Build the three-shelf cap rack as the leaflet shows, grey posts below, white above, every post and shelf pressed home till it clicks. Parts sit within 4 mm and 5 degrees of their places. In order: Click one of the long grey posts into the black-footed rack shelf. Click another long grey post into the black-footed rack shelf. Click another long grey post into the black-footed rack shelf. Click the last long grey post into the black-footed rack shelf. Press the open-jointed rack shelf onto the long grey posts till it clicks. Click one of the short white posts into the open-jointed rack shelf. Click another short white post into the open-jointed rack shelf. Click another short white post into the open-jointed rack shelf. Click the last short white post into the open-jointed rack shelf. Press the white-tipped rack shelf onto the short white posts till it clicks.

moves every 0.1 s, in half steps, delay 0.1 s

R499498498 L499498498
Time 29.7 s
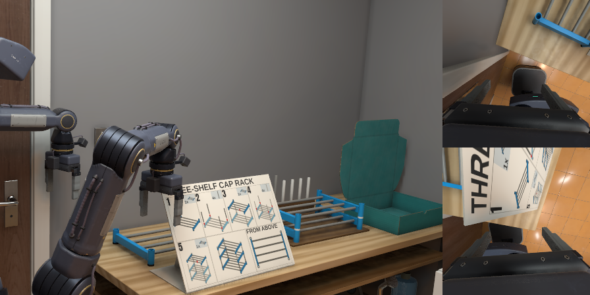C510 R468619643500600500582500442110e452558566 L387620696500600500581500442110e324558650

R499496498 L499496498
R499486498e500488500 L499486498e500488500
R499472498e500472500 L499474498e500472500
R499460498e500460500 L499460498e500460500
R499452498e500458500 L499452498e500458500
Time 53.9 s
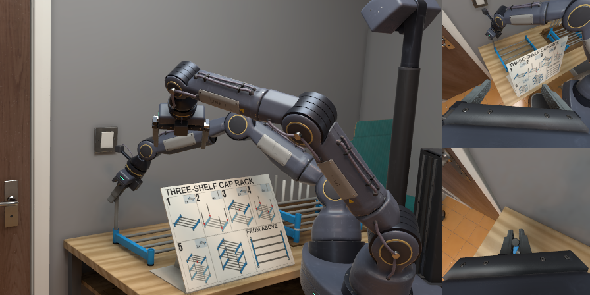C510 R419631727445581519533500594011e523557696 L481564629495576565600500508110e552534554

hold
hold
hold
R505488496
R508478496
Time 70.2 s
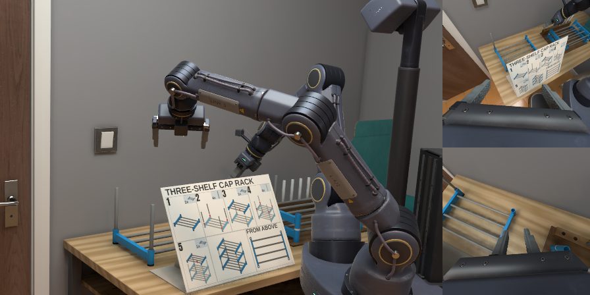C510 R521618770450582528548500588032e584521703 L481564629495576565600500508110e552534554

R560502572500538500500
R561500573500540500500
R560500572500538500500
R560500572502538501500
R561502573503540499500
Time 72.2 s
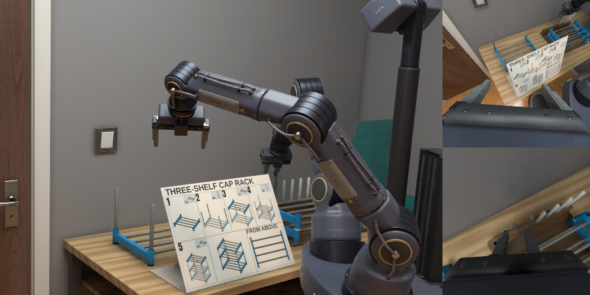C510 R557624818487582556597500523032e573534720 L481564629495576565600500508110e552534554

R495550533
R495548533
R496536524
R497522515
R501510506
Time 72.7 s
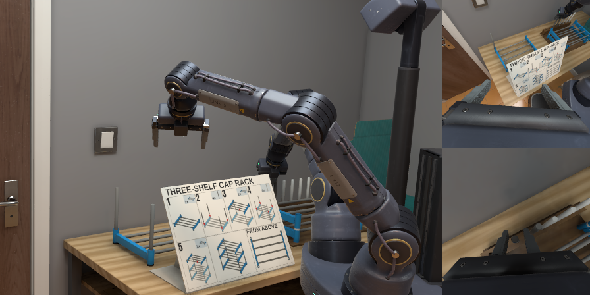C510 R555635826487582556597500523032e571543728 L481564629495576565600500508110e552534554

hold
hold
hold
R501498498500500500468
hold
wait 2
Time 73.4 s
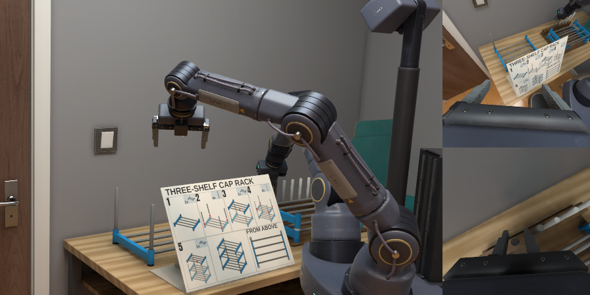C510 R555635826487582556597500523019e571543729 L481564629495576565600500508110e552534554

hold
hold
R503494499
R503484499
R504466498
R504436498
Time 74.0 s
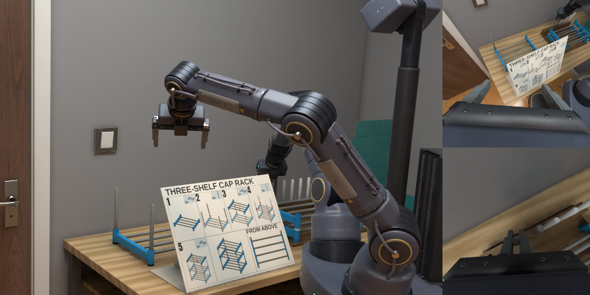C510 R554634826487582556597500523011e571542728 L481564629495576565600500508110e552534554

R504412498
R500398490500504500500
R496394478500510500500
R487414455500522500500
R484438435500532500500
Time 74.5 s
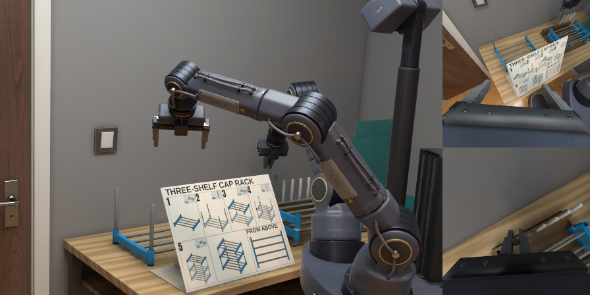C510 R554613824489582556598500519011e571534719 L481564629495576565600500508110e552534554

R481468424500538500500e487464441
R481488422500540500500
R481504422500540500500
R479508420500540500500
R481508422500538500500
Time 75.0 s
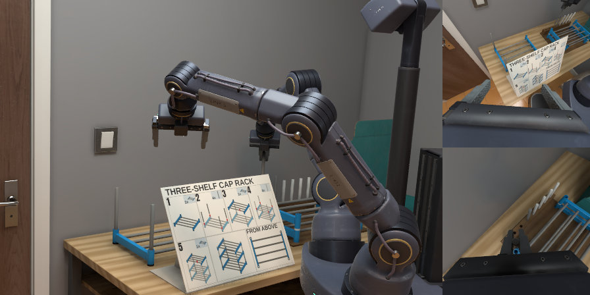C510 R548605804509582557599500484011e567524702 L481564629495576565600500508110e552534554

R479508418500540500500
R480508419500540500500
R479508420500540500500
R479508420500540500500
R479510418500540500500
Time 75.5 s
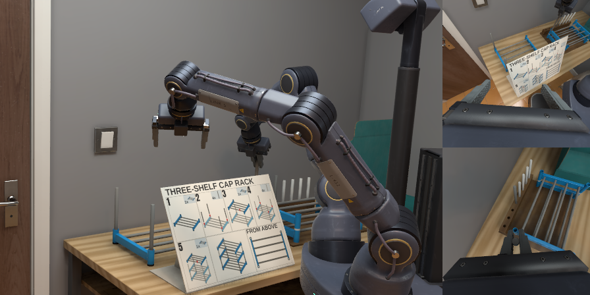C510 R542608783529582550587500450011e562523694 L481564629495576565600500508110e552533554

R480510416500538500500
R480510416499538502500
R480508419499540502500
R479508420500540500500
R477508417500538500500
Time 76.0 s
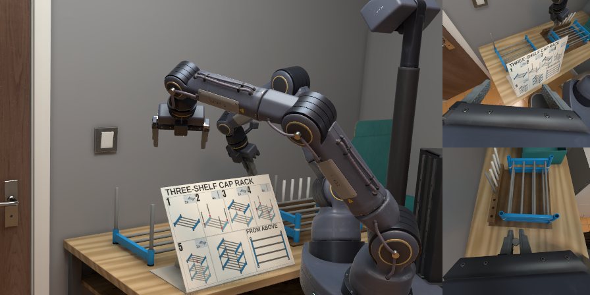C510 R537610762544582537564500423011e554524687 L481564629495576565600500508110e552533554

R478508415500538500500
R478508415500538500500
R478512419499538502500
R479522425499536502500e471516485
R482532437500530500500e471518490
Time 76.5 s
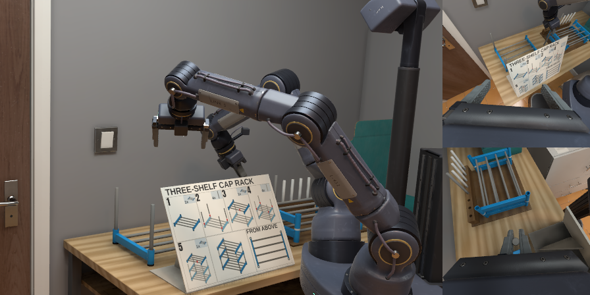C510 R530614740554582520534500406011e547527681 L481564629495576565600500508110e552533554

R491536460500518500500e473518494
R498532482
R502518497499502502500
hold
hold
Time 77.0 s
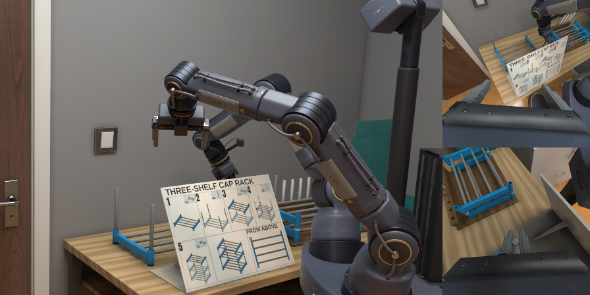C510 R528621733556582513523500403011e542530680 L481564629495576565600500508110e552534554

hold
hold
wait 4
R505508496
R506518495
R505522496
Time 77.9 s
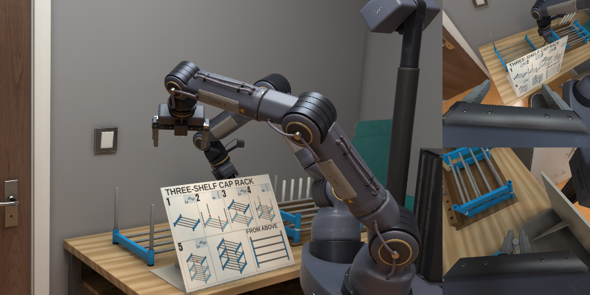C510 R528623733556582513523500403011e542530680 L481564629495576565600500508110e552534554

R504522498
R502524497
R502528497
R503528499
R503528499
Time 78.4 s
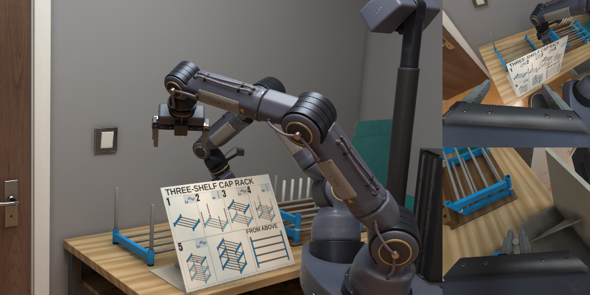C510 R528630733556582513523500403011e538533680 L481564629495576565600500508110e552534554

R503526499
R503528499
R503530499
hold
R503524499
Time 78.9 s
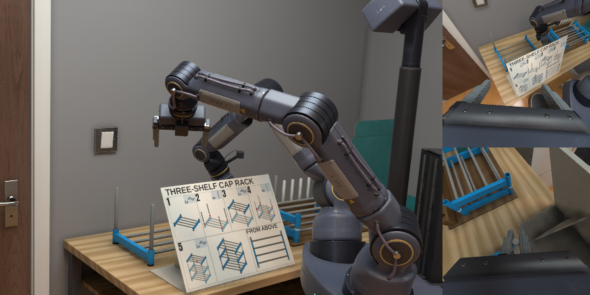C510 R528631733556582513523500403011e537534681 L481564628495575565600500508110e552534554

R503520499
R503514499
R503508499
hold
hold
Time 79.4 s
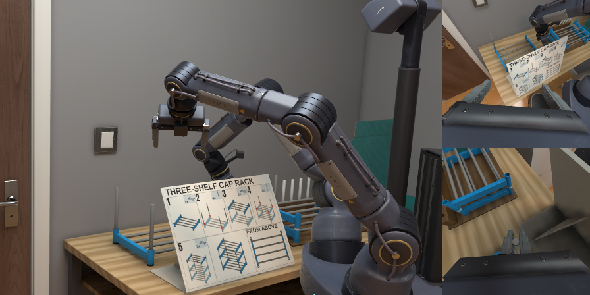C510 R528631733556582513523500403011e537534680 L481564629495576565600500508110e552534554

hold
hold
R503508499500500500521
hold
hold
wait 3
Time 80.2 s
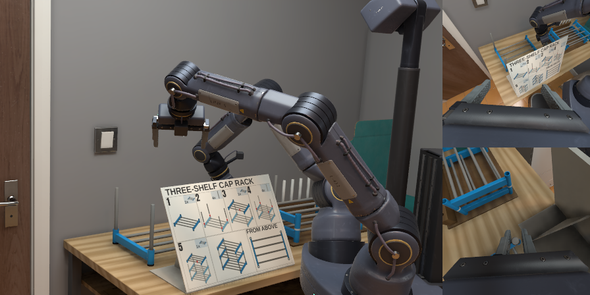C510 R528632733556582513523500403032e537535680 L481564629495576565600500508110e552534554

R504494498
R504484498
R501470498
R501444498
R505422503502498501500
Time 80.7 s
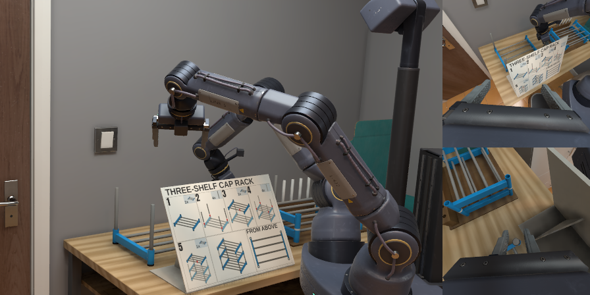C510 R528626733556582513523500403032e540532680 L481564629495576565600500508110e552534554

R515428527500486500500
R528450555500474500500
R535476573500466500500
R537494576500464500500
R536502578501462498500
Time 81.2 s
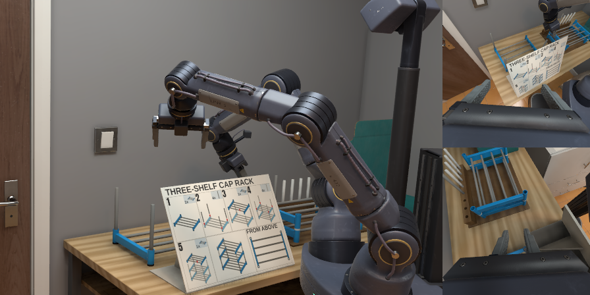C510 R534615747551582525544500410032e550525684 L481564629495576565600500508110e552534554

R535504577501462498500
R535504577500462500500
R536502575500464500500
R535502577502464501500
R533502576502462501500
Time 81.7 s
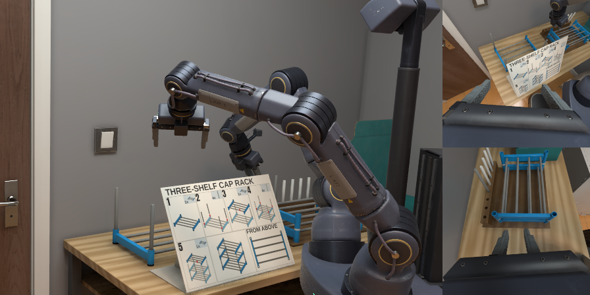C510 R543616768540582541571500430032e557524690 L481564629495576565600500508110e552534554

R535504577500462500500
R534502574500462500500
R534502574502462501500
R532502573502462501500
R533504576500462500500
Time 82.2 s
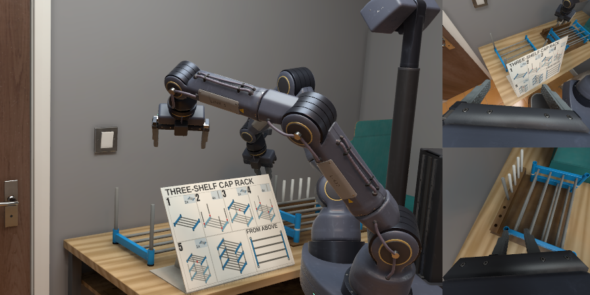C510 R552618788524582552591500458032e563524698 L481564629495576565600500508110e552534554

R533502576500462500500
R534502574500464500500
R532502573500462500500
R534504571500462500500
R534502571500462500500
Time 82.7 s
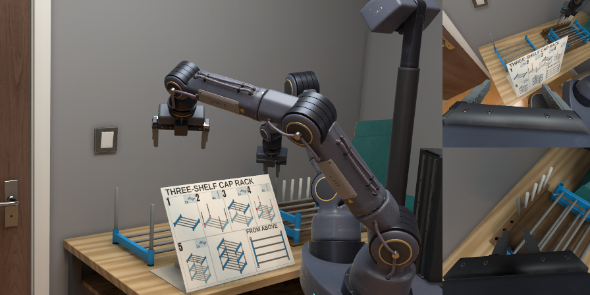C510 R559619808505582557600500491032e570528710 L481564629495576565600500508110e552534554

R534502567500464500500
R533502561502468501500
R524500543502476501500
R515500525500484500500
R508498510
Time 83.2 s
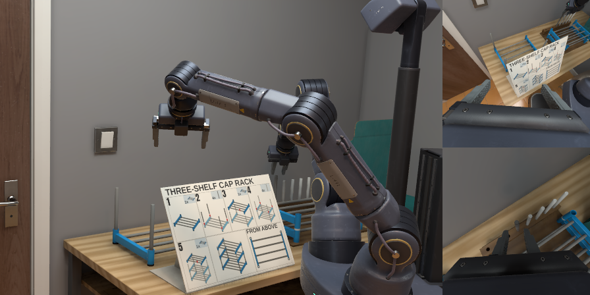C510 R565620822491582557599500516032e579533721 L481564629495576565600500508110e552534554

hold
R503498499
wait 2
R502506504
R502516511
R500532522
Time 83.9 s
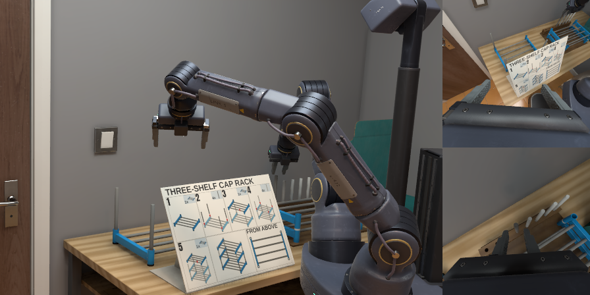C510 R565621823491582556599500516032e579535723 L481564629495576565600500508110e552534554

R497544529
R496552534
R497548532
R500538524
R501524516
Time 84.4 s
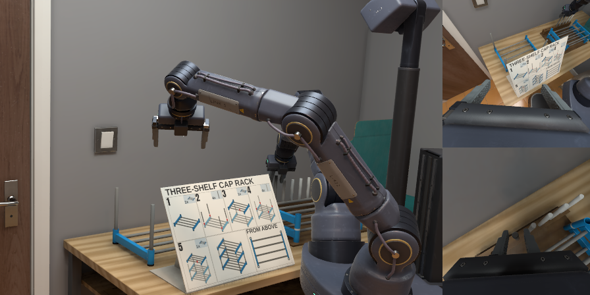C510 R564633832491582556599500516032e577545732 L481564629495576565600500508110e552534554

R503510507
R502500501
hold
hold
R501498498500500500468
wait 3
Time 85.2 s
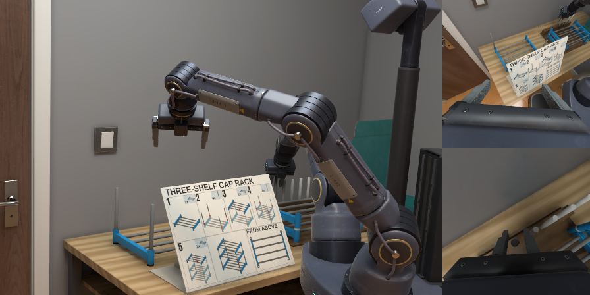C510 R564635833491582556599500516032e577546733 L481564629495576565600500508110e552534554

hold
hold
R504496498
R504484498
R504468498
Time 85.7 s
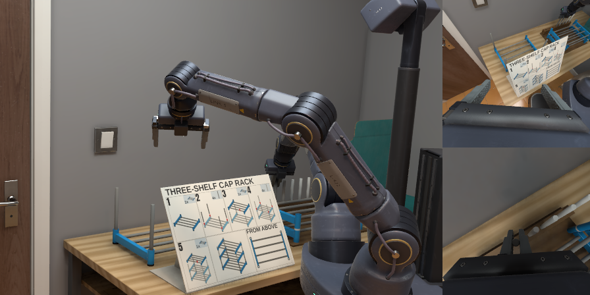C510 R564635833491582556599500516011e577546733 L481564629495576565600500508110e552534554

R503438499
R499416497
R482412483502496501500
R459426467500490500500
R433450452500484500500
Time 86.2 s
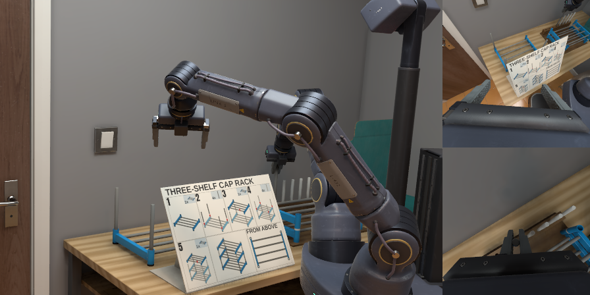C510 R562618831489582557598500518011e577538725 L481564629495576565600500508110e552534554

R417476441500482500500
R407490434500480500500
R407490434500480500500
R407488434500480500500
R411490435500480500500
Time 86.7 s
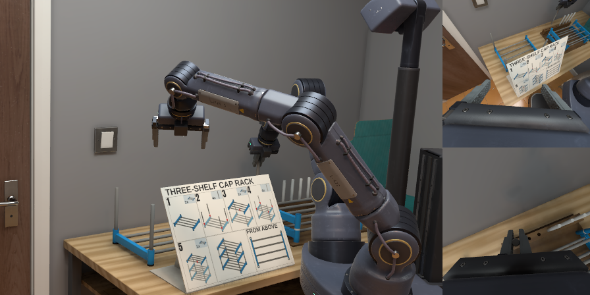C510 R539612816480582554594500535011e574531716 L481564629495576565600500508110e552534554

R409490435499478502500
R407488434499478502500
R410488434500480500500
R408488432500480500500
R410488436500480500500
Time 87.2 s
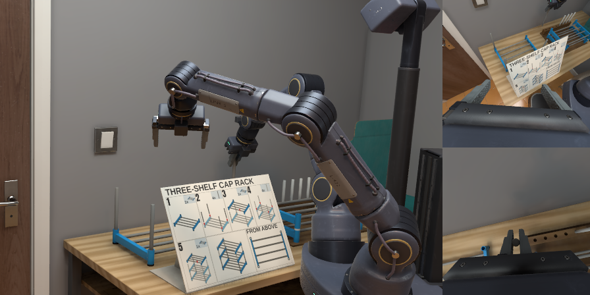C510 R514610799471582549586500551011e570528711 L481564629495576565600500508110e552534554

R407490434499478502500
R411496435499480502500
R415508437500480500500e477508501
R433534449500484500500
R456558465500490500500
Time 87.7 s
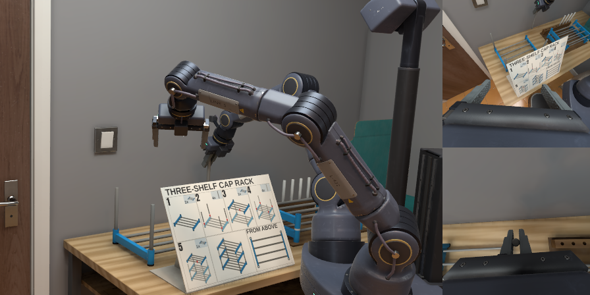C510 R492610784463582543576500565011e566528709 L481564629495576565600500508110e552534554

R479556481
R494538491502498501500
R504518498
hold
hold
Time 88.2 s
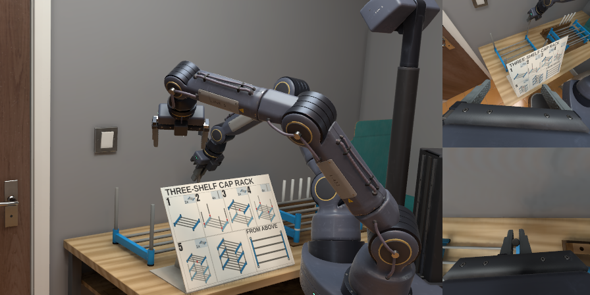C510 R486621780461582542573500569011e560532711 L481564629495576565600500508110e552533554

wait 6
R499508497
R498518496
R499522497
R501522498
R504526498
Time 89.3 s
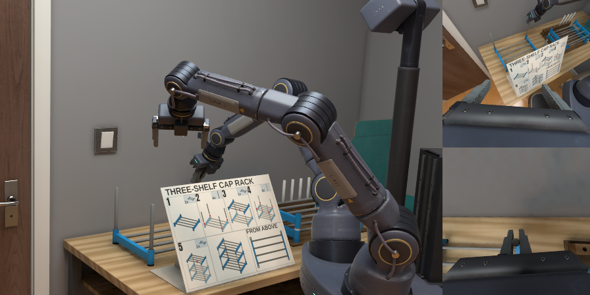C510 R485625779461582542573500569011e558534712 L481564629495576565600500508110e552533554

R502530497
R501532498
R503528499
R504528498
R502536497
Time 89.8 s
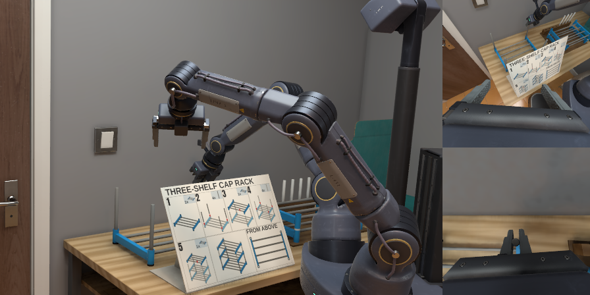C510 R485630779460581542573500569011e556536714 L481564629495576565600500508110e552533554

R502538497
hold
R504532498
R504524498
R504518498
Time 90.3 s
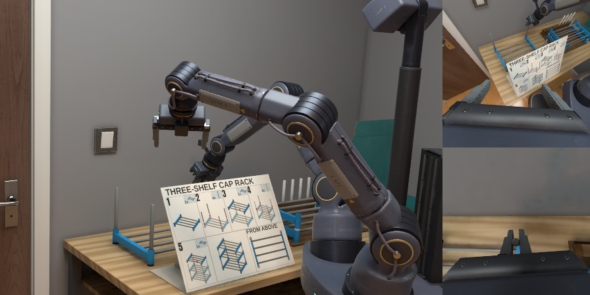C510 R485630779459581543573500569011e556536714 L481564629495576565600500508110e552534554

R504512498
R504510498
hold
hold
hold
R502510497498500496540
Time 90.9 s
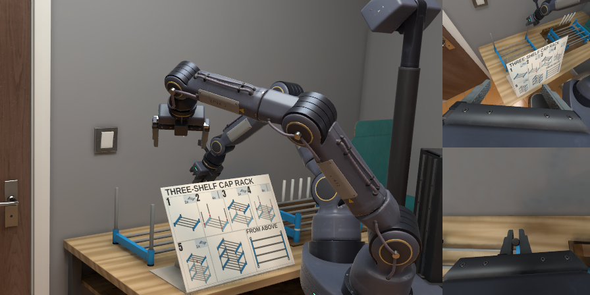C510 R485630780459581543573500569011e556536713 L481564629495576565600500508110e552534554

R502510497498500496540
R502510497499500497540
R505510496499500497540
R504508498499500497540
R503498499500500500540
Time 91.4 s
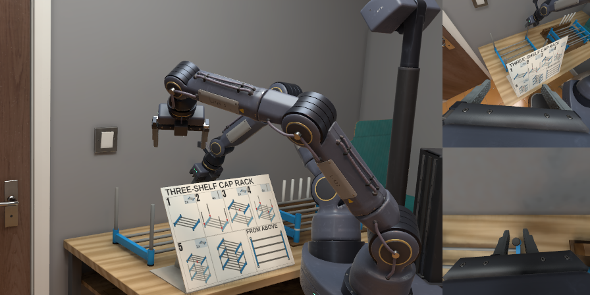C510 R485632779461582542573500569042e556536714 L481564629495576565600500508110e552534554

R502496497500500500540
R504496498500500500539
hold
hold
hold
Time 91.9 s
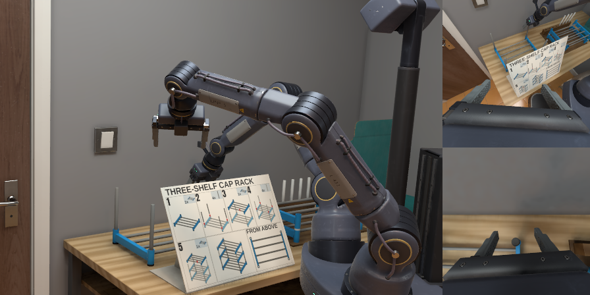C510 R486632779461582542573500569090e556536714 L481564629495576565600500508110e552533554

hold
R502496497
R503484495
R508470491
R516442487
R526424484500498500500
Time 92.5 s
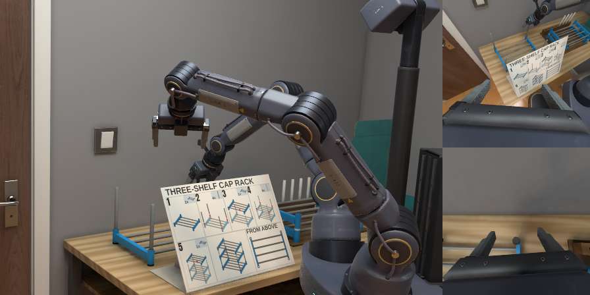C510 R486629779461582542573500569090e557535713 L481564629495576565600500508110e552533554

R550438491499486494500
R575466500499476487500
R588494509499470484500
R592508514497466483500
R592516517497464483500
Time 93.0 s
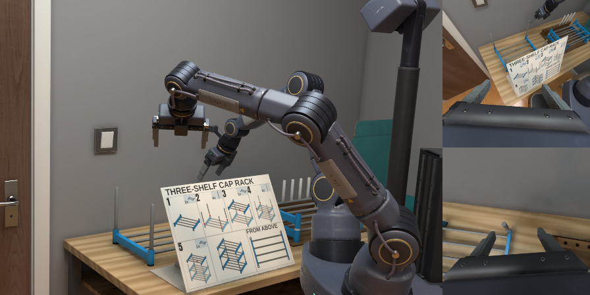C510 R503618778461585534560495580090e574527711 L481564629495576565600500508110e552533554

R592518517499464484500
R590516513499464484500
R592516514500464483500
R592516517500466483500
R592518517500466483500
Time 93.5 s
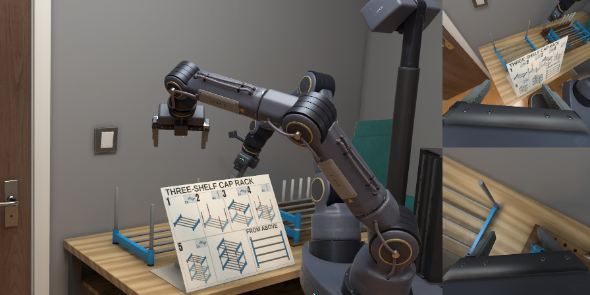C510 R526623783465591521530489595090e581527714 L481564629495576565600500508110e552534554

R595516517500464483500
R595516517497464483500
R595516517497466483500
R592518517500466483500
R592516517500466483500
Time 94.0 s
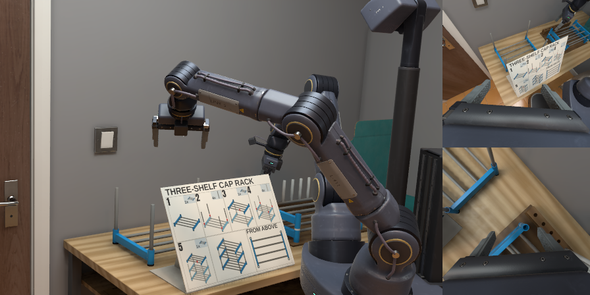C510 R550628788475596510497489599090e585530718 L481564629495576565600500508110e552534554

R595516517500466483500
R594516518500466483500
R594516518499466484500
R594516518499466484500
R594516518499466484500e525522524
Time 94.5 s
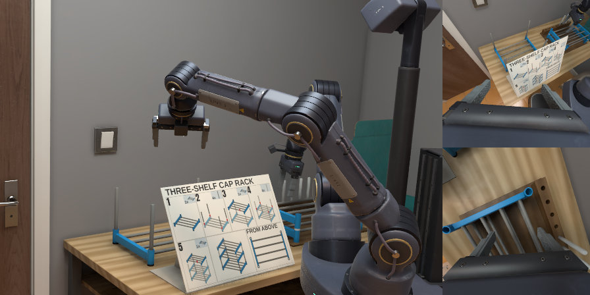C510 R574632793487599503465493593090e589535724 L481564629495576565600500508110e552534554

R591514516500466483500
R582512515499470484500
R561508510500478490500
R539504507500488493500
R518502502501494496500
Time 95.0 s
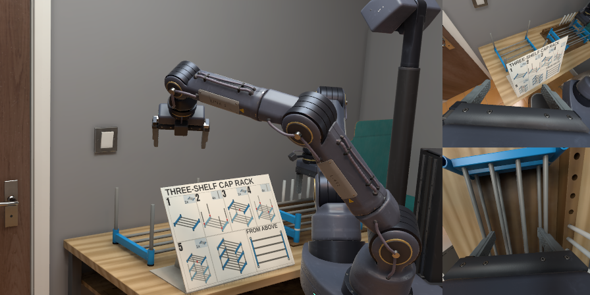C510 R594636797499600500442499582090e594539728 L481564629495576565600500508110e552534554

R507500500
hold
hold
R501510498
R501526498
